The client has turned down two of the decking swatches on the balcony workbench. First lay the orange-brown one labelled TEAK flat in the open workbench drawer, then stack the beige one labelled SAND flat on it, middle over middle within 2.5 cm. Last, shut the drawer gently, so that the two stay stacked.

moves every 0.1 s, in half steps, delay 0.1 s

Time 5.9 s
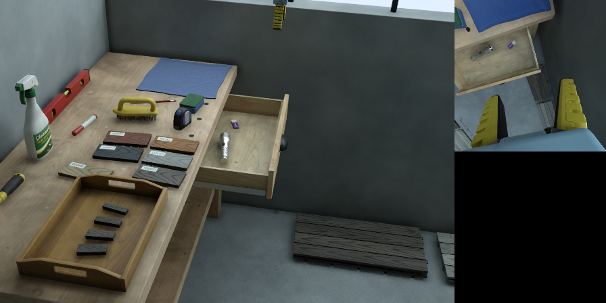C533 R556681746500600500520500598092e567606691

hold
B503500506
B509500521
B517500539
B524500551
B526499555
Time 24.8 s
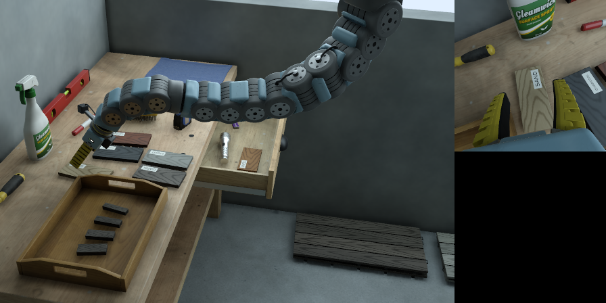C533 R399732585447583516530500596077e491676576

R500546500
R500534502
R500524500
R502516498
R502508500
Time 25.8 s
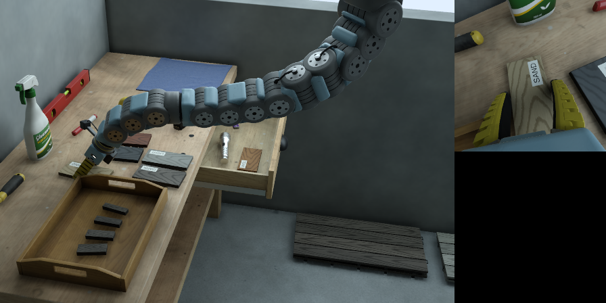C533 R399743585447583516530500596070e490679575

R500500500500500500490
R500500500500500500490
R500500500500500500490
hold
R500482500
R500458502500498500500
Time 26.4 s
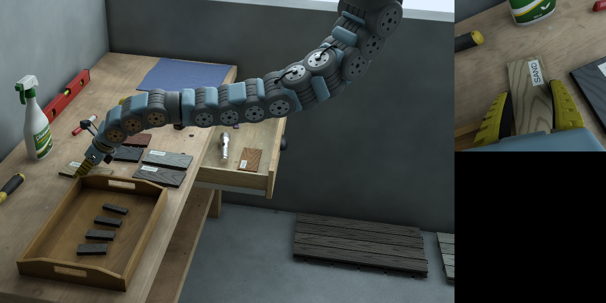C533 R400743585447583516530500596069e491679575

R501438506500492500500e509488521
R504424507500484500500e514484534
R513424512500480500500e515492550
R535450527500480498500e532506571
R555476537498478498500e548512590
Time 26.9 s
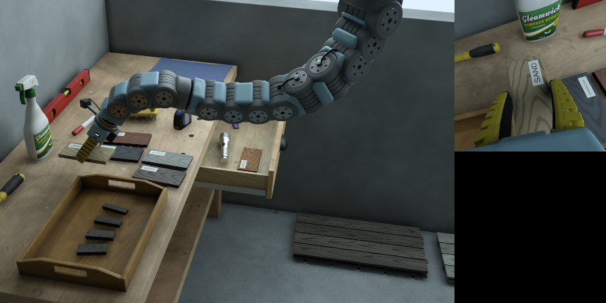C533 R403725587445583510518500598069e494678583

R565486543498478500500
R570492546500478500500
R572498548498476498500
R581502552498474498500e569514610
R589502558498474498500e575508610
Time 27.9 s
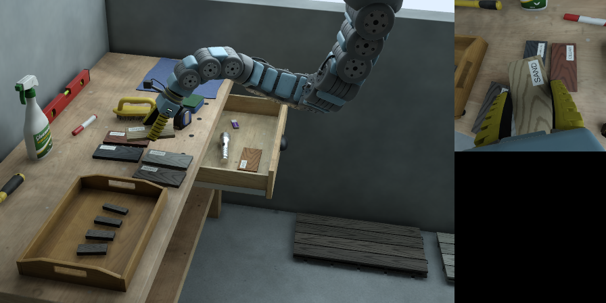C533 R448723615446583485473499596069e533687637

R595502559498474498500
R593502559498474498500
R593502559500472498500e583500551
R593500559500472500500e582498548
R593500559498474500500e582492546
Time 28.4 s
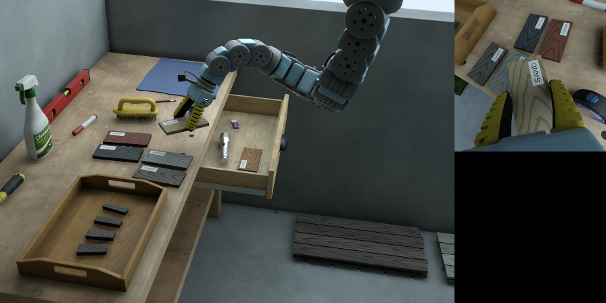C533 R474724630452583472450500587069e557688654

R593502559498474498500e576494541
R591500562500474498500e571500534
R593502559500474498500e566504529
R593506559500474498500e566492529
R593514559500470498500e561486528
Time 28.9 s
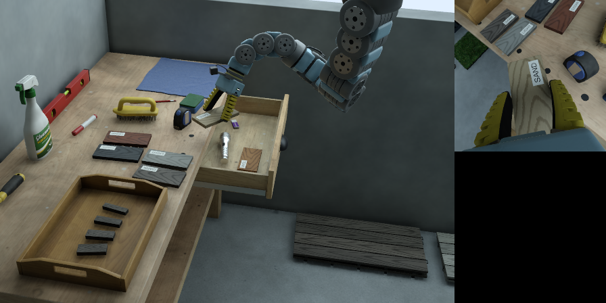C533 R500725646460583461431500572069e578688664

R589522558500468500500e550496522
R583540553500468500500
R578558546502466498500
R564574539502466498500e505518505
R548586532502466500500e492514502
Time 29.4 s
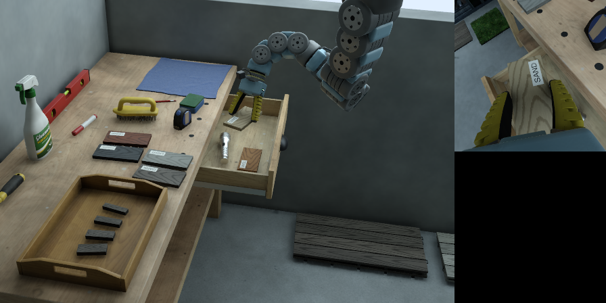C533 R525739661475582449411500545069e591692669

R534596525504468499500
R522602518506470499500
R512604508504474499500
R505598503504480499500
R502578502504488499500e469526488
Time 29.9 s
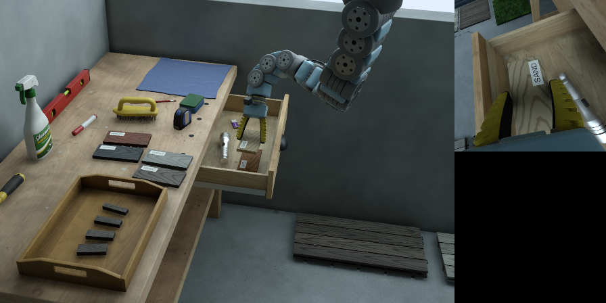C533 R530764665488581443402500522069e584700667

R500554502e479510490
R499528504e490502494
Re500498498
hold
hold
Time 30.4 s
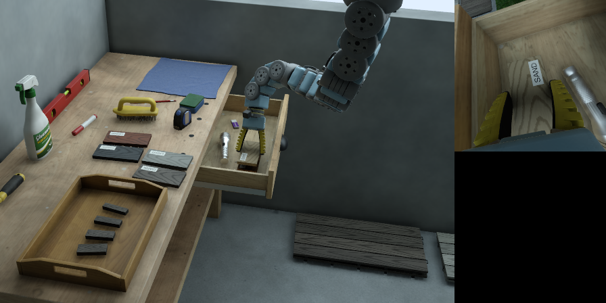C533 R530774665490583445402500518069e578704665

R500510500
R500522500
R500526500
R500522502
R500512502
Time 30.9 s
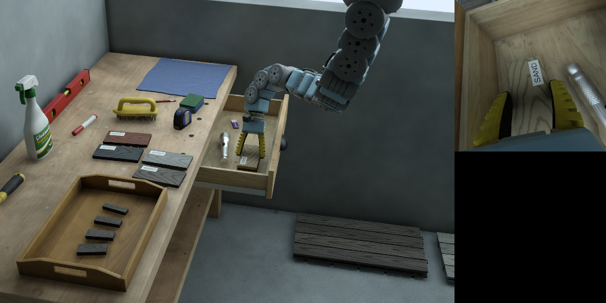C533 R531779665490582444402500518069e576706664

hold
R500500502502500500500
hold
R500500500500500500510
R500500500500500500506
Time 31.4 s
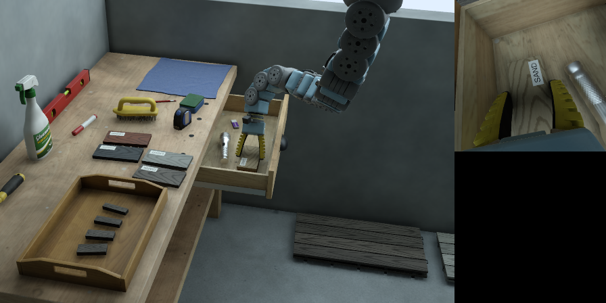C533 R530780665490583445402500518070e576706664

hold
hold
hold
hold
R500496500
R500478500
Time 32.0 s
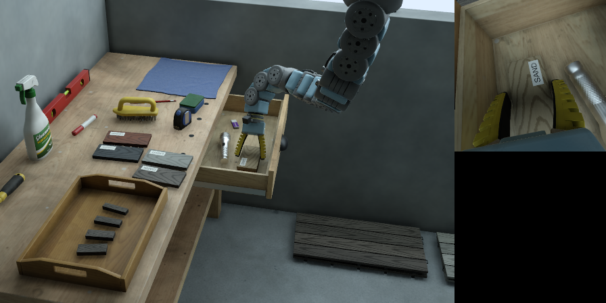C533 R530779665490583445402500518074e576706664

R500454500
R500426500505502503500
R498410500510504506500e554450511
R506410501516506507500e563438507
R508416500519508510500e567438500
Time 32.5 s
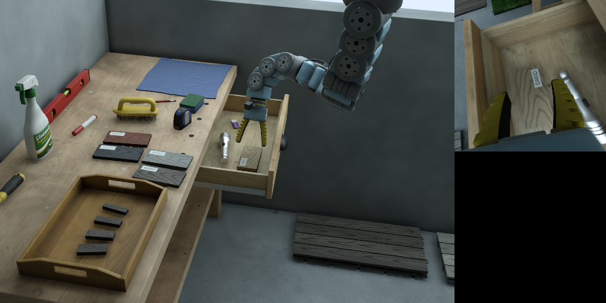C533 R531759665486587454402495521074e588695666

R524438497517508511500e576456490
R543464493514508509500e578480481
R550478493514506509500e580492472
R554484494514506509500e580498464
R558492495514506509500e579502458
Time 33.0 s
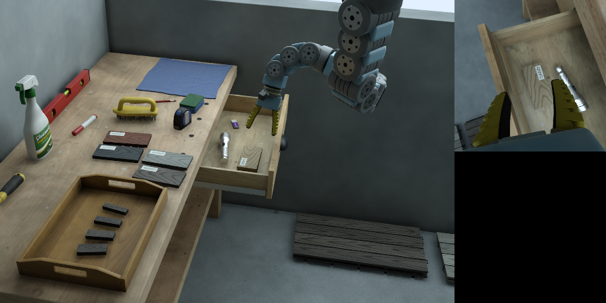C533 R540749664477592470404484525074e605688662

R562498495512506508500e576508453
R564500492512506508500e574508445
R564502492512504508500e572506437
R564504492512504508500e567508432
R562504495514506507500e562510427
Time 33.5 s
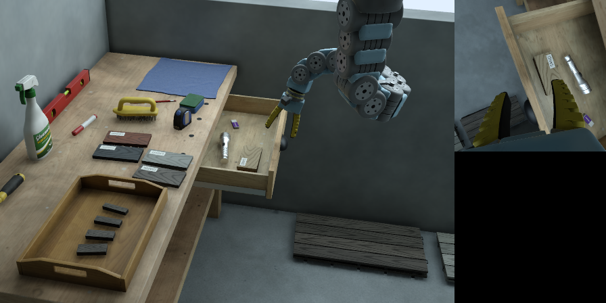C533 R557749662470594484407474527074e626688648

R562512495516506509500e557516416
R564528492519506510500e550526399
R560540493519506510500e538530393
R542540495516506509500e520532412
R526534496513506505500e506528433
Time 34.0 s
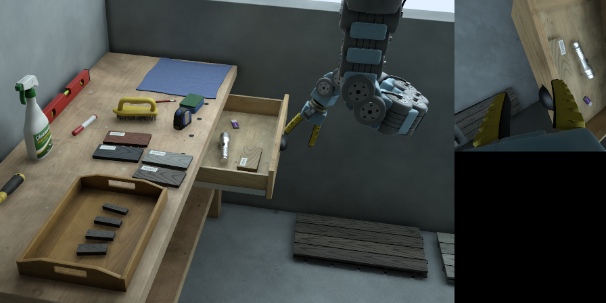C533 R574756660461592502411462527074e641693623

R512516497e502512463
R504504499
R500500502502500500500
hold
hold
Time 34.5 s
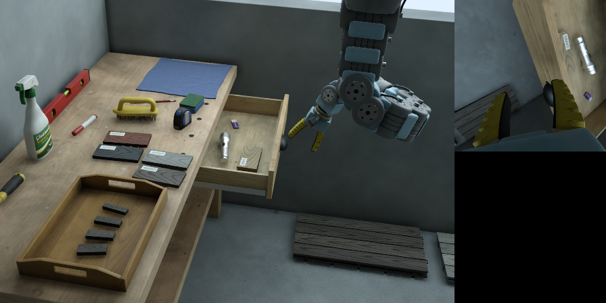C533 R576759660460591508413459526074e642696613

R497524503501500506460e488536484
R490552502501500512460e478568466
R479574498502500520460e481574467
R471584506505500523460e485568477
R457568509506502517460e476558493
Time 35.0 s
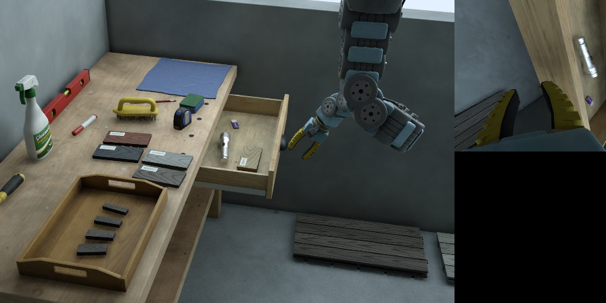C533 R573772660449586508418449526035e638708609

R441540511506502507475
R443514512505502503500
R457504509503502503500
R463500508501500506500
R455500510502500510500
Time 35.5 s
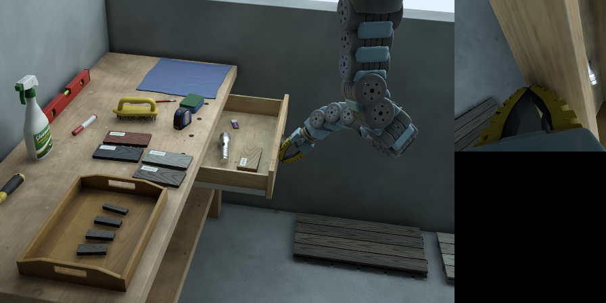C533 R560780663442581510422442525000e631719610

R431500513503502516500
R419500516504500520500
R416500516507500521500
R418500516505500521500
R419498516505500521500e450534505
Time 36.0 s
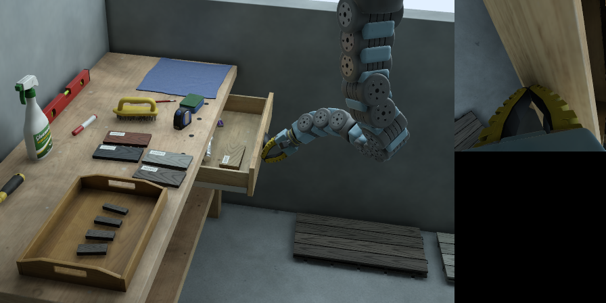C533 R542781666430571512433430523000e623726613

R420498518505502523500
R420498518505500521500
R420498518504500520500
R422498517505500521500
R422498517505500521500
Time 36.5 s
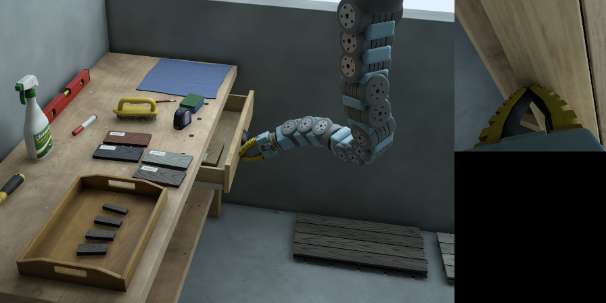C533 R521781669417554515449416520000e609734615

R424498517504500518500
R421498515501500514500
R421496515
R424498517500502502500
R430496515
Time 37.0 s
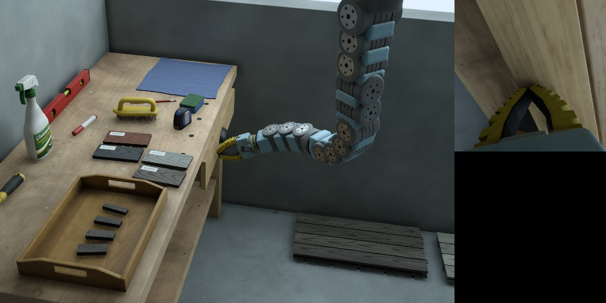C533 R500781673411542516460410518000e592739619

R439496513
R455498510
R468500505
R477500505
R482500504
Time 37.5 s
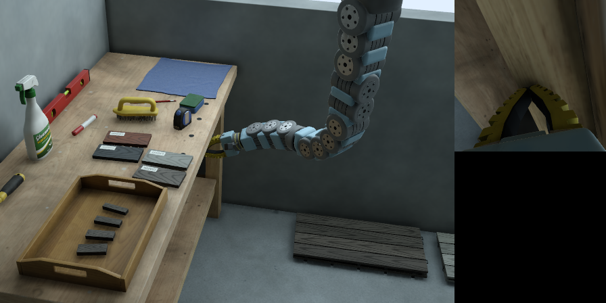C533 R487781676411542516461410518000e581738623

R490498502
R496500501
hold
hold
R514498497500500500540
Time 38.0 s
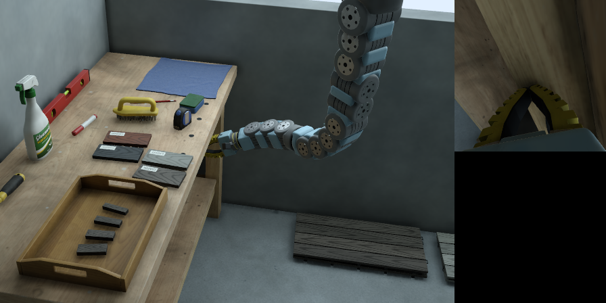C533 R485781676411542516461410518000e579738625

R533496493500500500540
R559496489500500500540
R575494488500500500540
R579494485500500500540
R572494482500498502530
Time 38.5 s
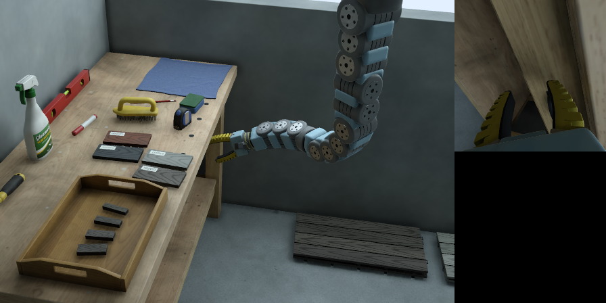C533 R499779674411543517460410518069e589738620

R555496488
R539498491
R520498496
hold
R500498500500500500500
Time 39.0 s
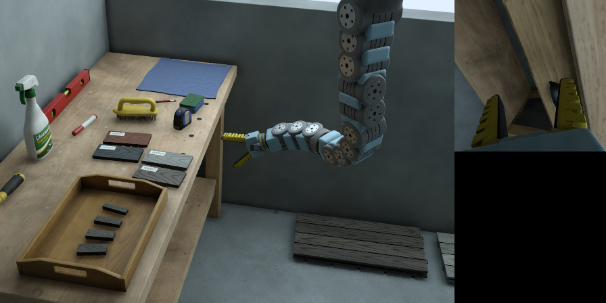C533 R510778671411542516460410518092e600738615

hold
hold
hold
hold
hold
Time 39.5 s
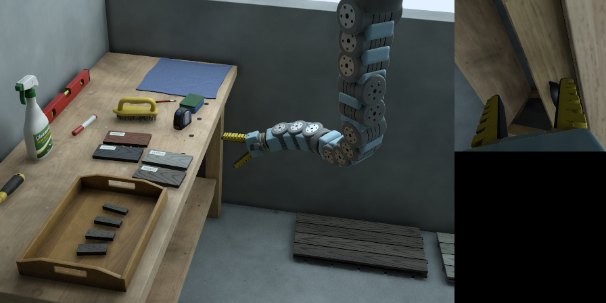C533 R510778671411542516460410518092e600738615

hold
hold
hold
hold
hold
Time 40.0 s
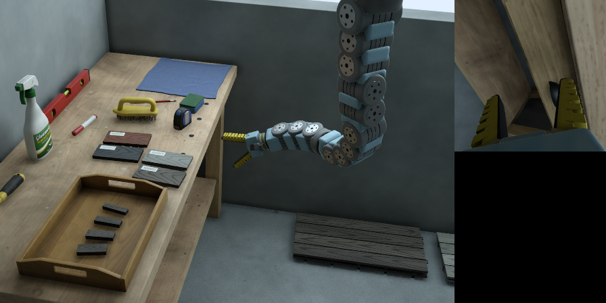C533 R510778671411542516460410518092e600738615

done
